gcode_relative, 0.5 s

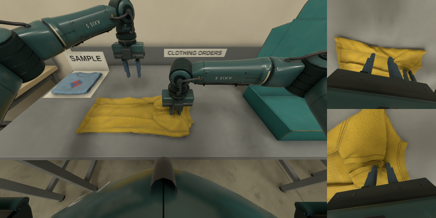R 450 -52 20, 19 -1 -98, 1 -100 1, 25. L 570 130 136, -3 0 -100, 1 -100 0, 36. Base. Head 0 45. Camera 110 0 380, 71 0 -71, 0 -100 0

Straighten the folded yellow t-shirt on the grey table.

T1 G91 G1 X0.0 Y1.1 Z0.1 A0.0 B0.0 C0.0 S12.2
